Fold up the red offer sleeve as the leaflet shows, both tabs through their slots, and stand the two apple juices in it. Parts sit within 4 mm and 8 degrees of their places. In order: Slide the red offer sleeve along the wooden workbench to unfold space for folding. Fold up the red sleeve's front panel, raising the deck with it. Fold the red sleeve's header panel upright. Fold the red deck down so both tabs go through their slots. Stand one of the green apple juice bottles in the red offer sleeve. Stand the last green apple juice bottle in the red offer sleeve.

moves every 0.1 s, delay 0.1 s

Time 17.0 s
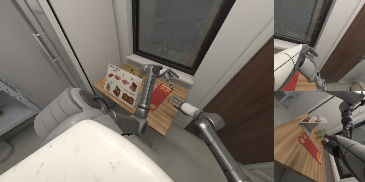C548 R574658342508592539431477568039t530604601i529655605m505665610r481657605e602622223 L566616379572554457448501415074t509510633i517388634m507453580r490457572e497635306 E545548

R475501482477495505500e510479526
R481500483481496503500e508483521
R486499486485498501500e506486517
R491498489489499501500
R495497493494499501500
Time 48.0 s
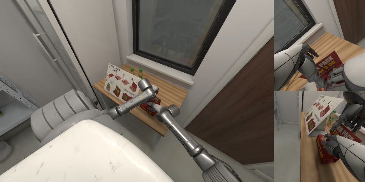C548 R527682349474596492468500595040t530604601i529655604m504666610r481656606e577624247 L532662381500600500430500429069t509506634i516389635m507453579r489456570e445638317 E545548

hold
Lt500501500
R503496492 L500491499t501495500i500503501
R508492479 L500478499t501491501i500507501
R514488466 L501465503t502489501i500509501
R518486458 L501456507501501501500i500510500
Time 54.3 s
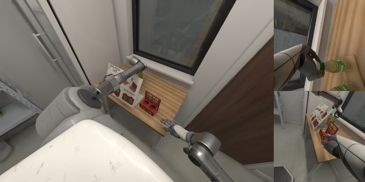C548 R549665299474596492469500595040t530604601i529655604m504666610r481656606e604625198 L509655469479583552407500463015t515471634i518427635m507453574r489457566e455604358 E545548

L500497498t502481494m500500497r500499497
L500489498t502481494m500500497r500499497
L501478498t502481495m500500497
L502467498t501481495m500500497r500499498
L505459496t501481495m500499498
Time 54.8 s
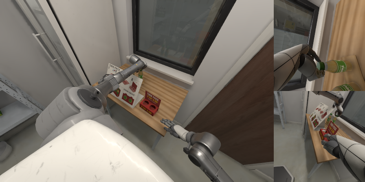C548 R549665299474596491469500595040t530604601i529655604m504666610r481656606e604625198 L510648468479583552407500463015t515471634i518427635m507453570r489455562e453602359 E545548

L507453495500501500500t502481494m500499498r500499499
L510449494500502500500t502481494m500499499r500498499
L513447491500506500500t502481494
L516447487500510499500t502481494
L518447483500512499500t502481494
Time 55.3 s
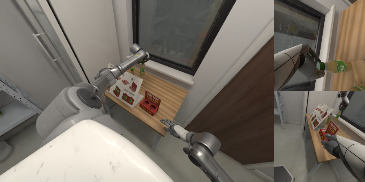C548 R549665299474596491470500595040t530604601i529655604m504666610r481656606e604625198 L516623465484583554404500471015t515471634i518427635m507452568r489453560e448594363 E545548

L519449479500512500500t502481494
L519452474500512500500t502481494
L520454470499512500500t502481495
L519458465499512500500t502481495
L518461460499512500500t502481494
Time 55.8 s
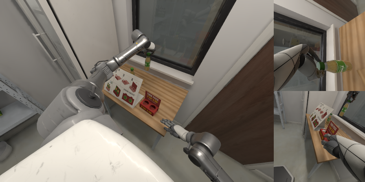C548 R549665299474596491469500595040t530604601i529655604m504666610r481656606e604625198 L526600452496583556400500492015t515471634i518427635m507452568r489453560e445586366 E545548

L516465456500513500500t502481494i501519494
L514469453500513499500t502481494
L511474451499513499500
L508478448499513500500
L505483446499513500500t502481495e490502497
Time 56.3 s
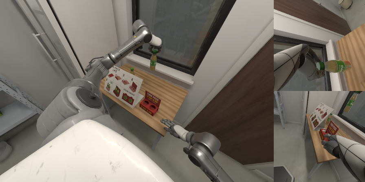C548 R549665299474596491469500595040t530604601i529655604m504666610r481656606e604625198 L533585428509582556401500515015t515471634i516427635m507452568r489453560e438582366 E545548

L502488444499513500500t502481495
L498495443499514500500t502481495
L494501443499514500500t502480494
L489509446498515500500t502480494
L486516449498515500500t502480494
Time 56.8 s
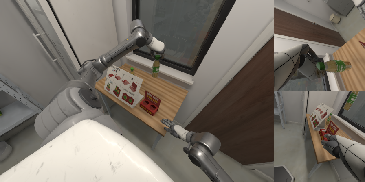C548 R549664299474596492470500595040t530604601i529655604m504666610r481656606e604625198 L532584399522582552408500539016t515471634i516427635m507452568r489453560e427585362 E545548

L483525455499515500500t502480494e474519480
L481533461499515500500t502480494
L480540468499514500500t502480494
L481545475499513500500t502480494
L482550483499513500500t502480494
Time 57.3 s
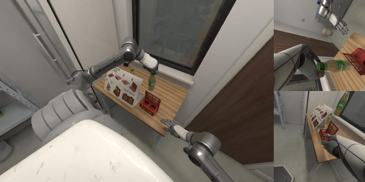C548 R549665299474596492469500595040t530604601i529655604m504666610r481656606e605625199 L523603381535583544421500562016t515471634i516427635m507452568r489453560e413595349 E545548

L485550489499512500500t502480494
L489549494t501480494e492521479
L493546497t501480494e497522481
L496540499t501480494e500518485
L498533499t501480494e502514489
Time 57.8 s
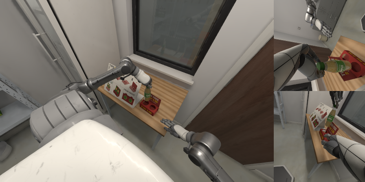C548 R549664299474596492470500595040t530604601i529655604m504666610r481656606e605625199 L518629378539583540428501570016t515471634i516427635m507452568r489453560e408606338 E545548

L500526499t501480494
L501519500t501480494
L500510499t501480494
Lt501480494
Lt501480494
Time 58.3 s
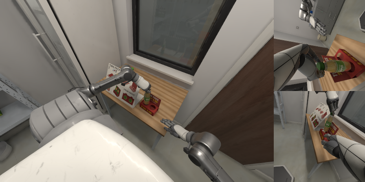C548 R549664299474596492470500595040t530604601i529655604m504666610r481656606e605625199 L518639379539583540428500570016t515471634i516427635m507452568r489453560e408609335 E545548

Lt501480494
L500498499t501480494
L499499500t501480494
L499501500t501480494
L498502501t500480494
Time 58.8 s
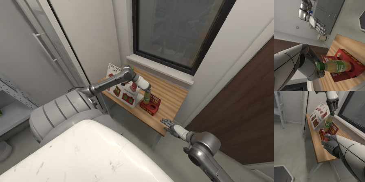C548 R549664299474596492470500595040t530604601i529655604m504666610r481656606e605625199 L518639379539583540428500570016t515471634i516427635m507452568r489453560e408609335 E545548

L498502502t500480494
L498501501t500480494
L498500500501501500500t500480494
Lt500480494
L499499499500500500500t500480494
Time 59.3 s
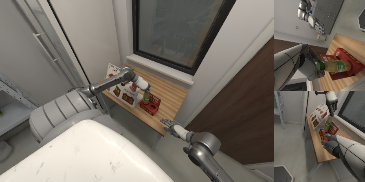C548 R549664299474596492470500595040t530604601i529655604m504666610r481656606e605625199 L517641381539583540429500570016t515471634i516427635m507452568r489453560e408609335 E545548

L500501498t500480494
L500503498t500480494
L500505498t500480494
L500506498t500480494
L500504498t500480494
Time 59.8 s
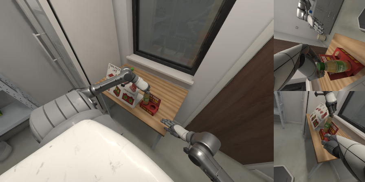C548 R549664299474596492470500595040t530604601i529655604m504666610r481656606e605625199 L517644381539583540429500570016t515471634i516427635m507452568r489453560e408611334 E545548

Lt500480494
Lt500480494
Lt500480494
L500498498t500480494
L500504498t499480494
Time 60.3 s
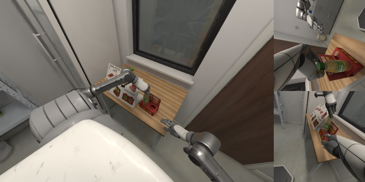C548 R549664299474596492470500595040t530604601i529655604m504666610r481656606e605625199 L517645381539583540429500570016t515471634i516427635m507452568r489453560e409611334 E545548

L500512498t499480494
L499516498t499480494
L499515498t499480494
L500513498t499480494
L500511498t499480494
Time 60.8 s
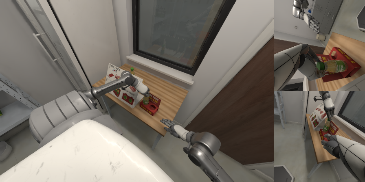C548 R549664299474596492470500595040t530604601i529655604m504666610r481656606e605625199 L517653381539583540429500570016t515471634i516427635m507452568r489453560e409614332 E545548

L500507498t499480494
L500505498t499485496i502515496
Lt500495499i501505499
Lt500501500i500499500
L499499499
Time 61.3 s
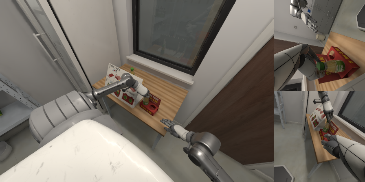C548 R549664299474596492470500595040t530604601i529655604m504666610r481656606e605625199 L517656381539583540429500570017t515472634i516426635m507452568r489453560e410615331 E545548

Lt500501500
Li500500499
Lt500503500i500498500
Lt499507500i500493500m500501504r500501503
Lt499507500i500491501m500501506r500503507
